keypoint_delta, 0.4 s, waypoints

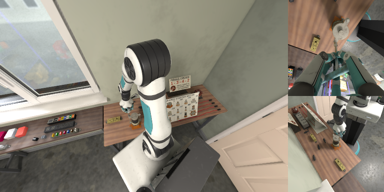R -139 699 428, -5 99 -9, -18 -10 -98, 1, tips 0 -10 147, 11 -5 148, 7 6 147, -3 6 148, -6 -3 149. Base. Camera 1008, 0 76 64, 100 0 0

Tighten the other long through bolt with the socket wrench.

R502510498511503528478497480t505525482i474509482m482474475r518468469l529511477 B500500500
